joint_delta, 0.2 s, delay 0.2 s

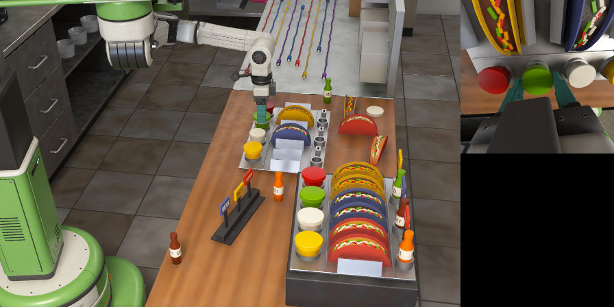R joints -88 75 100 100 -74 -83 -9, 688 249 885, 0 0 -100, -9 -100 0, 58. Torso joints 460. Base. Camera 595 -1459 1917, -1 82 -57, 100 -2 -4

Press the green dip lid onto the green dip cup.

R500492506493508506503496 B500500500
